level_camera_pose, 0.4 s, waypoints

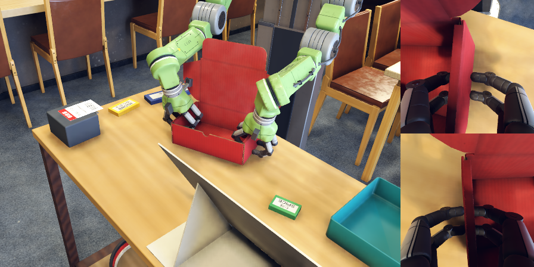R -21 654 1011, 27 94 19, 85 -13 -51, 5, tips 18 -11 128, 18 11 127, -18 11 127, -18 -11 126. L 181 654 906, -6 93 35, 89 21 -41, 13, tips 19 12 128, 18 -16 128, -18 -17 127, -18 12 129. Base. Camera 672, 2 56 83, 100 -4 0
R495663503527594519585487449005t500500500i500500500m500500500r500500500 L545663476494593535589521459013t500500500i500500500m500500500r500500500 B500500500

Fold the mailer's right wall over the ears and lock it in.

R495665504527594520585486449000t501511493i500483490m500485492r500515492 L544662477491593537589524461011i500502500m500504500r500500499
